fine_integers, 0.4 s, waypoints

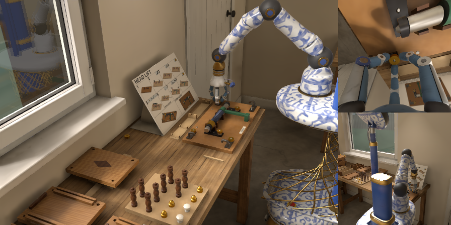R 518 122 44, 0 1 -100, 73 68 0, 25, tips 0 -21 146, 19 10 146, -17 10 146. Base. Camera -78 1719 893, 43 -77 -47, -88 -47 -5
51824,12218,4435,-12585,-28770,-77,2540,0,-2112,14612,1869,959,14638,-1727,1003,14586,0,0,0

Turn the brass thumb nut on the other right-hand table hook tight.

51880,12208,4327,2065,-31376,-104,2869,0,-2214,14609,1964,1061,14641,-1895,1114,14592,-2,-4,-1
